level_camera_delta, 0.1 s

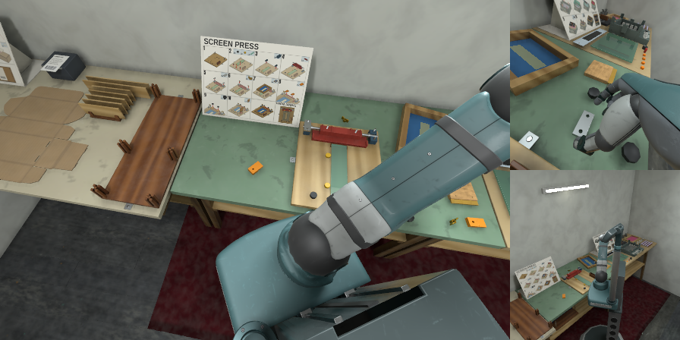R 530 724 349, 0 89 45, 99 5 -10, 44, tips 15 6 124, 15 87 125, 6 43 74. Base. Camera 766, 0 87 50, 100 0 0

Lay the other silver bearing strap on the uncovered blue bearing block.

R508510480500504499500t500500500i500500500m501500500 B500500500
